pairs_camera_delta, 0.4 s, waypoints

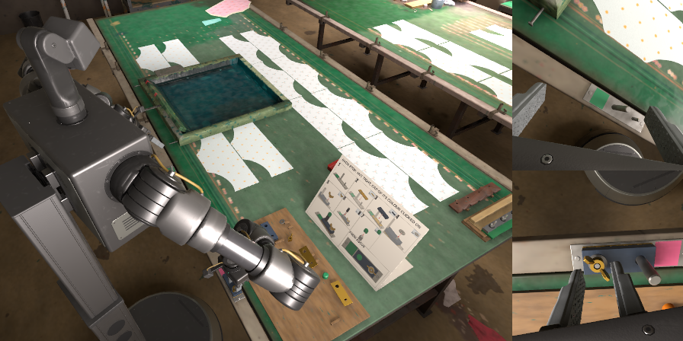R -73 384 1213, 1 71 70, -62 -55 56, 30. L -457 -129 1594, 48 44 76, 71 32 -63, 110. Base. Camera 1960, -1 -71 -70

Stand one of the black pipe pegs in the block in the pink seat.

R: position x=+51 y=-51 z=-11 rotation rx=+0.3 ry=-5.3 rz=-5.2 grip=+3 | L: position x=+0 y=+0 z=+0 | base forward=+0 left=+0 turn_left=+0.0
